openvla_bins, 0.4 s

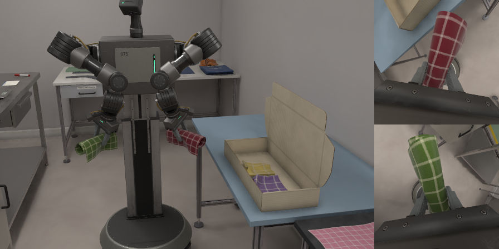R -373 63 1604, -37 77 52, -74 -58 34, 45. L -20 44 1650, 30 73 61, -52 66 -54, 45. Base. Camera 776, -1 -94 -34

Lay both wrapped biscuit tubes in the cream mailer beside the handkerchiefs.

128 128 128 128 128 128 93 128 128 128 128 128 128 92 141 128 128
